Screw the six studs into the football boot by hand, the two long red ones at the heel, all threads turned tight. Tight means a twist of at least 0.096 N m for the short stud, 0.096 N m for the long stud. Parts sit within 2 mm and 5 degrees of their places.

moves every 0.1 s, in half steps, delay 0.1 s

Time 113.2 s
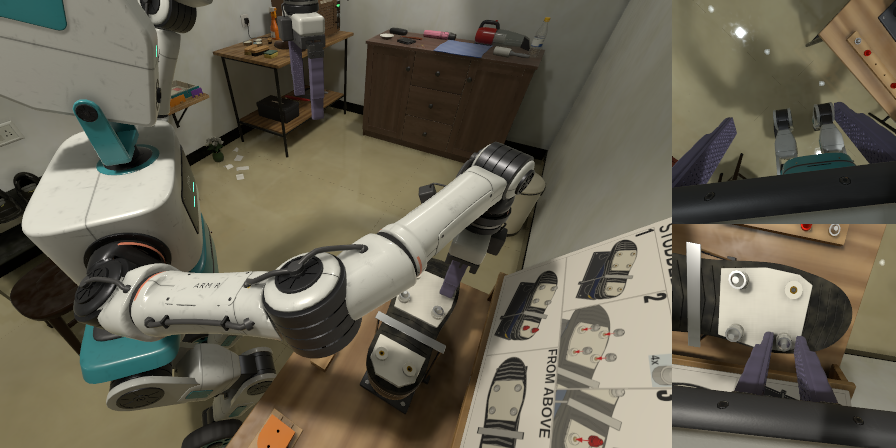C544 R555626335500600500530500595028e495570291 L484572419500600500536500407128e415528436

R500500500500392500500e500500500
R500500500500392500500
R500498500502390501500
R500500500502390501500
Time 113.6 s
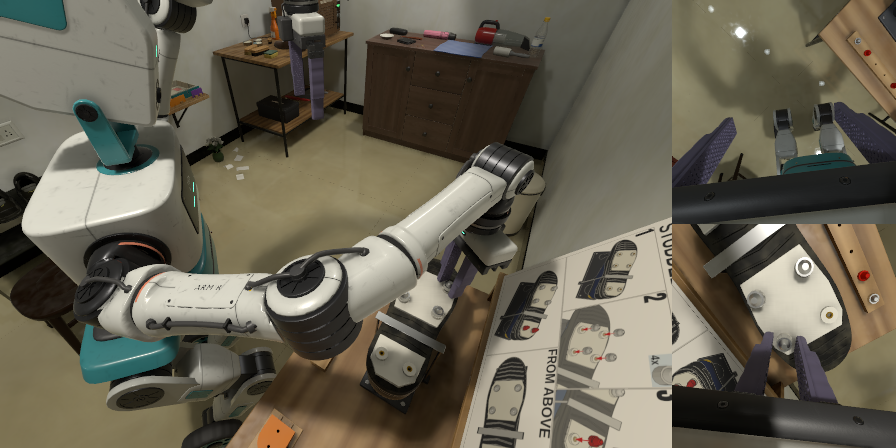C544 R555626335500600500449500586028e495571291 L484572419500600500536500407128e415528436

R500502500500392500500
R500500500501392498500
R500500500501392498500
R500500500500392500500
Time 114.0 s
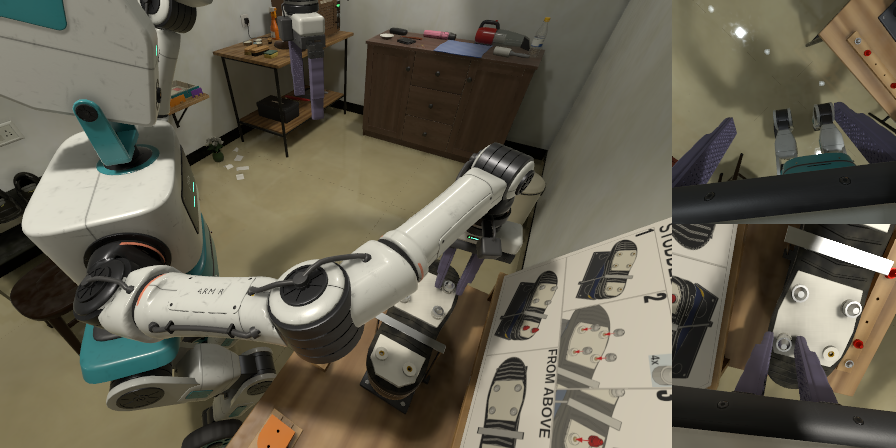C544 R555626334500600500402500520028e496573290 L484572419500600500536500407128e415528436

R500500500499392502500e502500505
R500500500500392500500
R500500500500390500500
R500500500500390500500
